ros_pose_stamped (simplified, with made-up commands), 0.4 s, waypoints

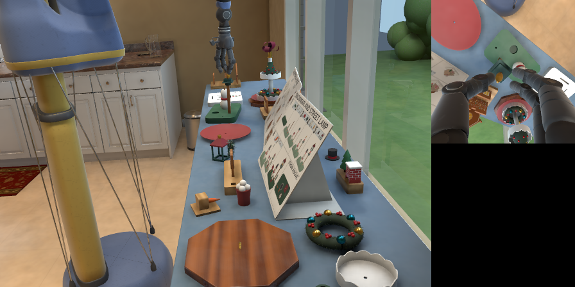R 699 -33 261, 0 6 -100, 0 100 6, 32, tips 0 -28 176, 15 28 179, -15 25 178. Base. Camera -253 -1685 570, 43 83 -35, 87 -48 -8
pose: {position: {x: 0.6990, y: -0.0331, z: 0.2613}, orientation: {x: -0.001, y: 1.000, z: 0.030, w: 0.002}}
gripper: {position: 0.0318}
thumb: {thumb_x: 0.0000, thumb_y: -0.0279, thumb_z: 0.1764}
index: {index_x: 0.0152, index_y: 0.0276, index_z: 0.1786}
middle: {middle_x: -0.0152, middle_y: 0.0250, middle_z: 0.1780}
base: {forward: 0.0000, left: 0.0000, turn_left: 0.000}

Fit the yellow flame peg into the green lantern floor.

pose: {position: {x: 0.6994, y: -0.0328, z: 0.2682}, orientation: {x: 0.000, y: 1.000, z: 0.030, w: 0.001}}
gripper: {position: 0.0310}
thumb: {thumb_x: 0.0000, thumb_y: -0.0274, thumb_z: 0.1766}
index: {index_x: 0.0152, index_y: 0.0267, index_z: 0.1786}
middle: {middle_x: -0.0152, middle_y: 0.0251, middle_z: 0.1776}
